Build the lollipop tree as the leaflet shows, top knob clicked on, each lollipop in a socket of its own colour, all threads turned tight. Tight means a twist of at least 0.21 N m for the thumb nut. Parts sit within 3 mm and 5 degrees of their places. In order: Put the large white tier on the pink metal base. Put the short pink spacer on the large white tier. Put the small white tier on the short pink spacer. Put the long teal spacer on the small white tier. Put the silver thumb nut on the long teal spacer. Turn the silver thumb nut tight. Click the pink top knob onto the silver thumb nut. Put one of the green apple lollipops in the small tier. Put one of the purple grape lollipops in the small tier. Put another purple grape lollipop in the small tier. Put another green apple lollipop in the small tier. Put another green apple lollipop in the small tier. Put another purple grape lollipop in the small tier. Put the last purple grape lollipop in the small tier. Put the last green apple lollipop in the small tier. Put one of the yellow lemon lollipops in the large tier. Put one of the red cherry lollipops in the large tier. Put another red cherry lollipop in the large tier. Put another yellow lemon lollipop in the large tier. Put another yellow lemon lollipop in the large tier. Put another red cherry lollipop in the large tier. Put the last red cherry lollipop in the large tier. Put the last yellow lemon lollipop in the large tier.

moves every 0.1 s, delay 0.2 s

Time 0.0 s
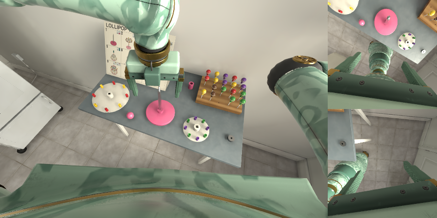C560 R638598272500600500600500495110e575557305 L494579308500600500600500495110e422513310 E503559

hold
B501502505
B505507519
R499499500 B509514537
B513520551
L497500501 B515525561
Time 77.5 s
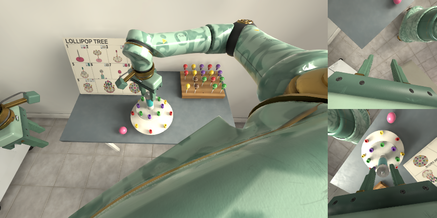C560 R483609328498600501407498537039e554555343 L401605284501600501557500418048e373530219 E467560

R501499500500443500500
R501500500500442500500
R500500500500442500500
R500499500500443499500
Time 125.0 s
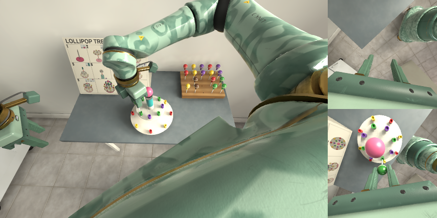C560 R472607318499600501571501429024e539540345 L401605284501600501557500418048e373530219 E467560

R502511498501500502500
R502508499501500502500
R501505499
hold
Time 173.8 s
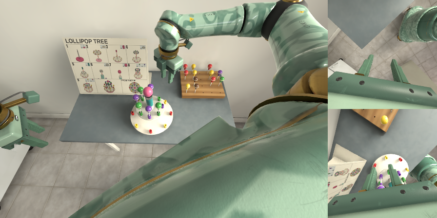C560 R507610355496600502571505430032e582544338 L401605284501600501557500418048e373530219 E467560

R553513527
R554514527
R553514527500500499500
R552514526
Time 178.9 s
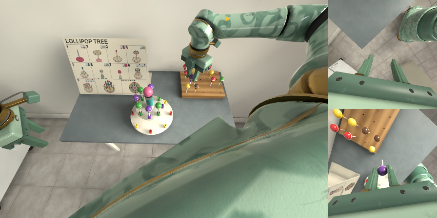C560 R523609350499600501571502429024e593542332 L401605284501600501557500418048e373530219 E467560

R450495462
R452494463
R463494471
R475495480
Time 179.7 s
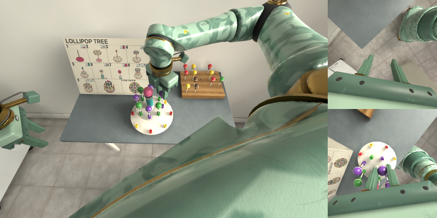C560 R496606328499600500571501429024e568546343 L401605284501600501557500418048e373530219 E467560

hold
R500501500
R501502500501500500500
R501504500
R500505500
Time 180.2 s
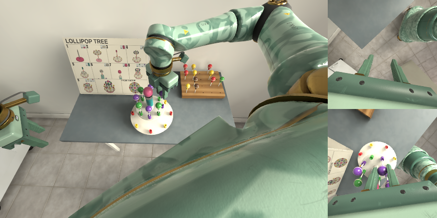C560 R497606329499600501571502429024e568546343 L401605284501600501557500418048e373530219 E467560

R500505500
R501505499
R501506499501499501500
R502506499
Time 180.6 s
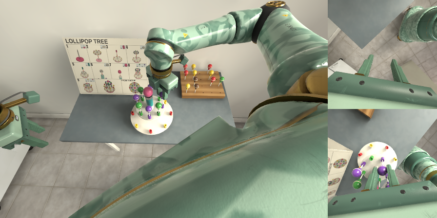C560 R497608329499600501571502429024e568547343 L401605284501600501557500418048e373530219 E467560

R502505499501500501500
R502504499
R501504499500500501500
R501504500
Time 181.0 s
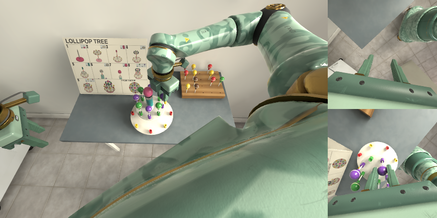C560 R497611328497600503571504430024e569548342 L401605284501600501557500418048e373530219 E467560

R501502500
hold
hold
R501500499500500499510
R501500499500500500508
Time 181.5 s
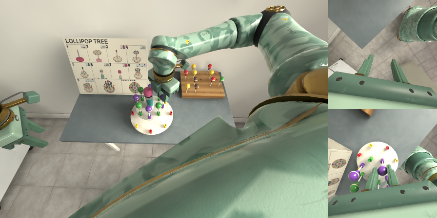C560 R497612328496600502571505430024e570549342 L401605284501600501557500418048e373530219 E467560

hold
R500499500
R500498500
R500494500
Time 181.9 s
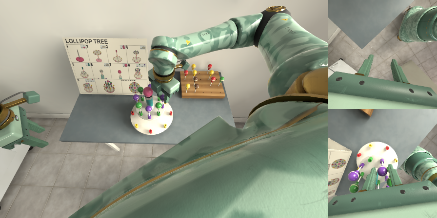C560 R497612328496600502571505430032e570549342 L401605284501600501557500418048e373530219 E467560

R503489502500501499500
R510481506500503498500
R520482513500505497500
R535497523501509494500
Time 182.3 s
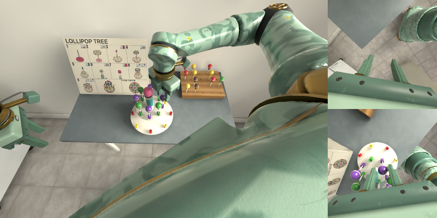C560 R499607330497600502570504429032e572546342 L401605284501600501557500418048e373530219 E467560

R546512531501513492500
R551517533500514491500
R551517533500514491500
R550517532500514491500
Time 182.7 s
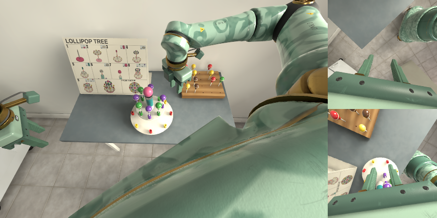C560 R516610342507600502557498418032e583544337 L401605284501600501557500418048e373530219 E467560

R550517532499515491500
R550517532499515491500
R550517532499515491500
R550516532498514491500
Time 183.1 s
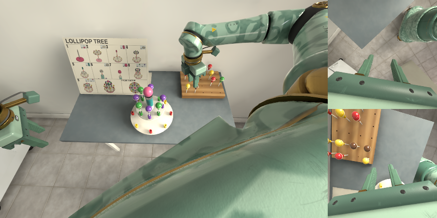C560 R537617356520598498538490408032e591544333 L401605284501600501557500418048e373530219 E467560

R550516532498515491500
R549516531498515492500
R549516532497515492500
R548516532497515492500
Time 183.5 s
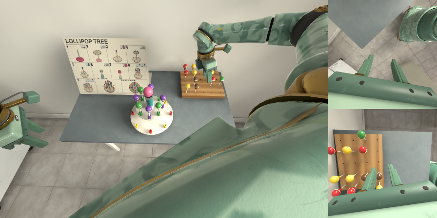C560 R558624370530595488515483403032e592545332 L401605284501600501557500418048e373530219 E467560

R542514528498513493500
R531510520498510495500
R520506512499506497500
R509502506500503498500
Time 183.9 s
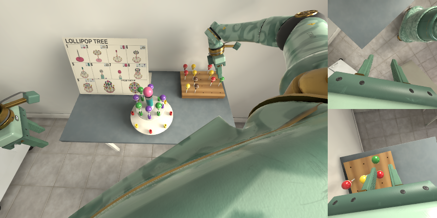C560 R575631381535591477494477403032e585549336 L401605284501600501557500418048e373530219 E467560

hold
hold
R499500500
hold
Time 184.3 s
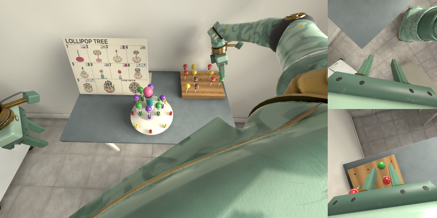C560 R578631383536590475491477403032e583550336 L401605284501600501557500418048e373530219 E467560

hold
R499500500
hold
R500500500
hold
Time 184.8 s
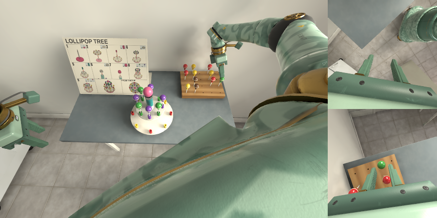C560 R577632383536590476491477403032e583551336 L401605284501600501557500418048e373530219 E467560

hold
R501503499500500500506
R503508497
R506515495
R508518495
R507516496
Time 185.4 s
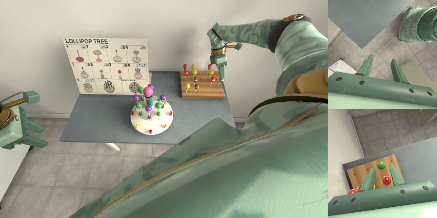C560 R578634382536590476491477403038e583552336 L401605284501600501557500418048e373530219 E467560

R506511497
R503505498
hold
hold
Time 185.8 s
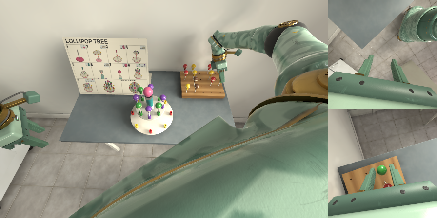C560 R581640381536590475491477403038e583555336 L401605284501600501557500418048e373530219 E467560

hold
hold
R500499499
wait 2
R501499500
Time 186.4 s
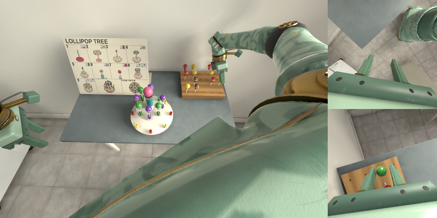C560 R581640381536590476491477403038e583555335 L401605284501600501557500418048e373530219 E467560

hold
hold
R500499499501500500462
hold
R500500500
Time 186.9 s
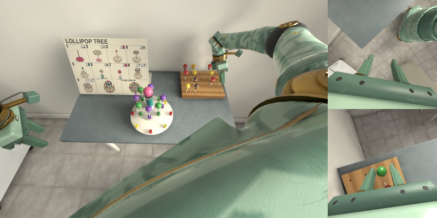C560 R581640381536590476491478403036e584554335 L401605284501600501557500418048e373530219 E467560

hold
hold
hold
R500495500
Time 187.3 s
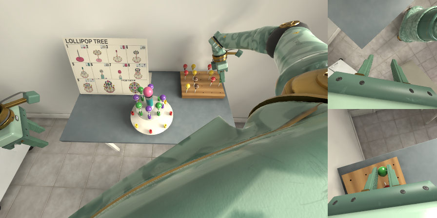C560 R581640381536590476491478403024e584554335 L401605284501600501557500418048e373530219 E467560

R500487499
R500475499
R500463500
R489463487499502500500
R469475464499507500500
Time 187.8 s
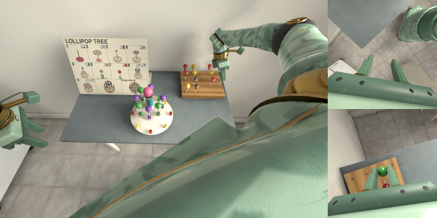C560 R581633381536590477491479403024e588549334 L401605284501600501557500418048e373530219 E467560

R456484450499509500500
R452487451499510500500
R451487459498510500500
R446487465498510501500
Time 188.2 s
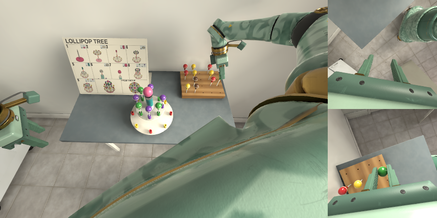C560 R568622366534590474483479404024e595545331 L401605284501600501557500418048e373530219 E467560

R443487472499510501500e481500512
R440487478499510501500
R438487482500510501500
R437488483500510500500
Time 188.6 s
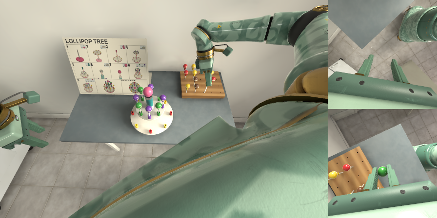C560 R546617352529590468469477407024e587545335 L401605284501600501557500418048e373530219 E467560

R438487483500510500500
R439487483499510501500
R439487483500510501500
R440488483500510501500
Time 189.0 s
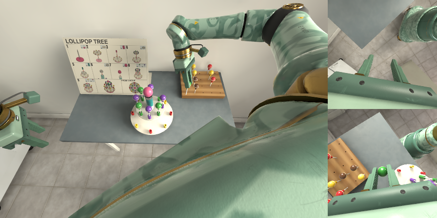C560 R520611345524590464457477413024e572548341 L401605284501600501557500418048e373530219 E467560

R448489485500508501500
R462492489500506501500
R478495494500504501500
R491498497
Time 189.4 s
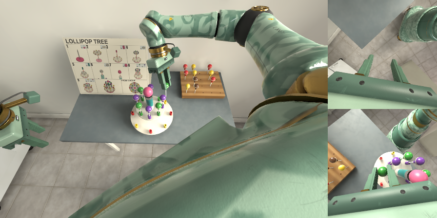C560 R497606339519590461446476419024e556550344 L401605284501600501557500418048e374530219 E467560

hold
hold
hold
R501501500501500501500
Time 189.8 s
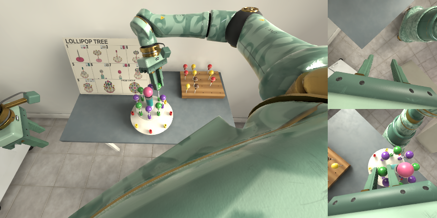C560 R493606338517590460444476421024e554550344 L401605284501600501557500418048e373530219 E467560

R501503500502500502500
R501505499
R501506499
R501506499500500501500
R501506500
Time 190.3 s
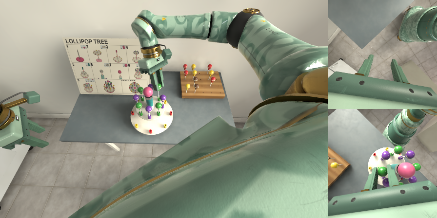C560 R493607338515591462445476420024e556552344 L401605284501600501557500418048e373530219 E467560

R501505499501500502500
R501505499
R501505499501500502500
R501505499
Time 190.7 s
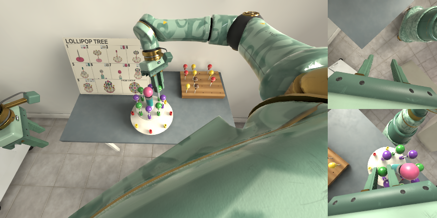C560 R494610337514592463445475420024e557553343 L401605284501600501557500418048e373530219 E467560

R501504499
hold
hold
hold
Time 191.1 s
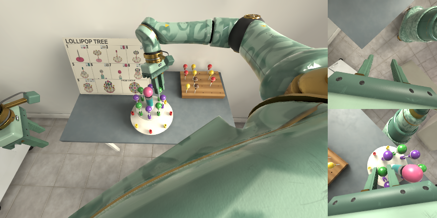C560 R494612337512592463445475420024e558554343 L401605284501600501557500418048e373530219 E467560

R500500500500500500510
R500500500500500500508
hold
R501499499
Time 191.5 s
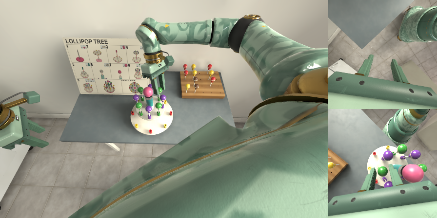C560 R494612337512592463445475420033e558554343 L401605284501600501557500418048e373530219 E467560

R500498500
R499494502
R501488506501497500500
R505480513501492499500
